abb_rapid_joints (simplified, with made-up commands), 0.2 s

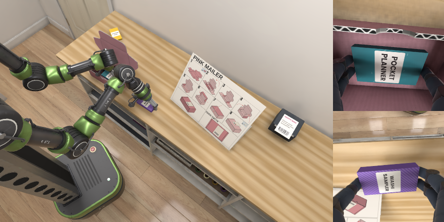R joints -21 9 101 -41 -99 -97, 543 -118 126, 14 5 -99, -36 93 0, 90, tips 0 -53 145, 12 54 146, -12 54 147. L joints -12 5 88 -39 -107 -61, 496 216 20, 14 6 -99, -37 93 0, 117, tips 0 67 146, 12 -68 146, -12 -67 147. Torso joints 728. Base. Camera 312 -649 1117, 26 39 -88, 84 -55 0
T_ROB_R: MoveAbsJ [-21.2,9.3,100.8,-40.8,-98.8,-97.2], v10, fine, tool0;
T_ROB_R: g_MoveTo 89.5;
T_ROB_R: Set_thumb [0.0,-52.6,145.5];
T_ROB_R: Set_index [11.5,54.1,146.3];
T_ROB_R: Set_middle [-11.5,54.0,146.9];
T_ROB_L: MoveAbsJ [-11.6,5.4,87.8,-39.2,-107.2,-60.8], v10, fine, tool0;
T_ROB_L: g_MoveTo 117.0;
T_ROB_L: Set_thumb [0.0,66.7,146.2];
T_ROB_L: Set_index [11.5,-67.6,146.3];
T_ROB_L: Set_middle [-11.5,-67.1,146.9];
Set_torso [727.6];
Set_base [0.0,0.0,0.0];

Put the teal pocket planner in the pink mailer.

T_ROB_R: g_MoveTo 74.8;
T_ROB_R: Set_thumb [0.0,-36.4,145.5];
T_ROB_R: Set_index [11.5,39.3,146.4];
T_ROB_R: Set_middle [-11.5,40.4,147.8];
T_ROB_L: MoveAbsJ [-11.8,5.5,87.6,-39.3,-107.2,-60.7], v10, fine, tool0;
T_ROB_L: g_MoveTo 125.8;
T_ROB_L: Set_thumb [0.0,73.0,146.2];
T_ROB_L: Set_index [11.5,-74.6,146.3];
T_ROB_L: Set_middle [-11.5,-72.7,146.8];
